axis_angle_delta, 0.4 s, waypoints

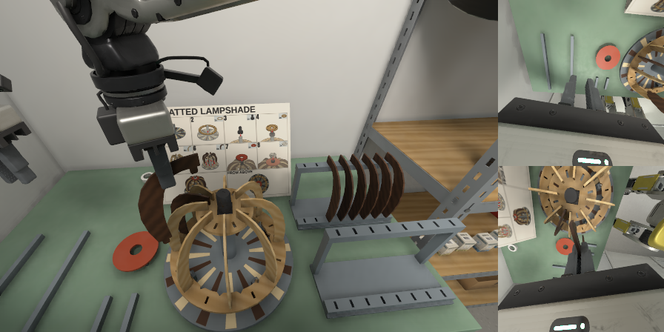R 350 138 303, 0 -1 -100, -86 -50 1, 4. L 379 421 272, 0 0 -100, -2 -100 0, 18. Base. Head 2 38. Camera 126 4 506, 78 3 -62, 4 -100 0

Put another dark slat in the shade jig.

right position: 0.0 0.0 -7.7; rotation: 0.99 0.13 -0.02 0.4; gripper: 0.0
left position: 0.0 0.0 0.0
